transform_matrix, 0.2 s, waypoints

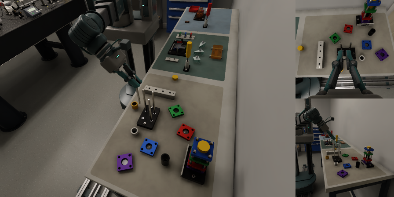R 658 406 204, 0 65 -76, 100 0 0, 6. Camera 1010 624 572, -59 -30 -75, -37 93 -8
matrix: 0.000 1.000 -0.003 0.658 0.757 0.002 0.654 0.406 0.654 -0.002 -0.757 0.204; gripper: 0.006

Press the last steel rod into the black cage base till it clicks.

matrix: -0.002 1.000 0.001 0.680 0.760 0.001 0.650 0.423 0.650 0.002 -0.760 0.168; gripper: 0.000
